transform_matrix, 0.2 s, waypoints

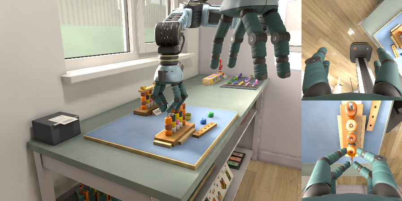R 477 -133 128, 0 0 -100, -70 71 0, 18, tips 19 -17 131, 19 17 131, -19 8 129, -19 -11 129. L 446 185 289, 0 0 -100, 0 -100 0, 112, tips 19 66 131, 19 -66 131, -19 -66 131, -19 66 131. Base. Camera 684 526 337, -21 -94 -26, -97 23 -4
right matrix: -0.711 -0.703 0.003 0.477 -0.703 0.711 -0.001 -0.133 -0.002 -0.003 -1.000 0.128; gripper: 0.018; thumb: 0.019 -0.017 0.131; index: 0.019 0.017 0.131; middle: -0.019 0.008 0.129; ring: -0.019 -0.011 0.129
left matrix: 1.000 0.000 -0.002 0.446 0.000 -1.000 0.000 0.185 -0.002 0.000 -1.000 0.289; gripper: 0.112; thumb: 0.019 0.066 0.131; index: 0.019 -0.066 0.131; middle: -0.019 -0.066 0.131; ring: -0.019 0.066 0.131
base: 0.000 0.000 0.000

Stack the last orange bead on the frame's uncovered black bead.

right matrix: -0.707 -0.707 -0.001 0.477 -0.707 0.707 0.003 -0.133 -0.001 0.002 -1.000 0.119; gripper: 0.022; thumb: 0.019 -0.020 0.131; index: 0.019 0.020 0.131; middle: -0.019 0.011 0.129; ring: -0.019 -0.015 0.129
left matrix: 1.000 0.000 -0.001 0.446 0.000 -1.000 0.000 0.185 -0.001 0.000 -1.000 0.289
